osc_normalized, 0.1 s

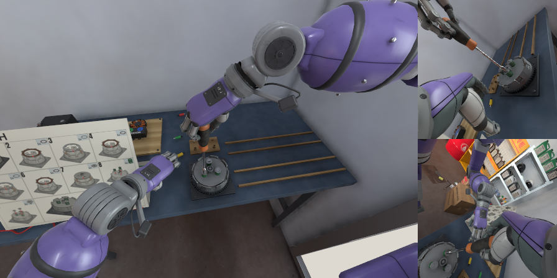R 400 -76 269, 34 5 -94, -16 99 0, 22, tips 15 29 124, 23 66 125, 5 68 125, -10 41 59. L 408 48 95, 41 -3 -91, -59 75 -29, 70, tips 15 -4 125, 21 -89 125, 4 -89 125, -12 -90 122. Base. Camera 132 -20 539, 65 -17 -74, -25 -97 0

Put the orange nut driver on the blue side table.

[0.000, 0.000, 0.027, 0.000, 0.000, 0.000, 0.85, -0.003, -0.014, 0.010, 0.000, 0.009, 0.004, 0.001, 0.008, 0.007, 0.000, 0.002, -0.009, 0.000, 0.000, 0.000, 0.000, 0.000, 0.000, -0.46, 0.000, 0.000, 0.000, 0.000, 0.000, 0.000, 0.000, 0.000, 0.000, 0.000, 0.000, 0.000, 0.000, 0.000, 0.000]
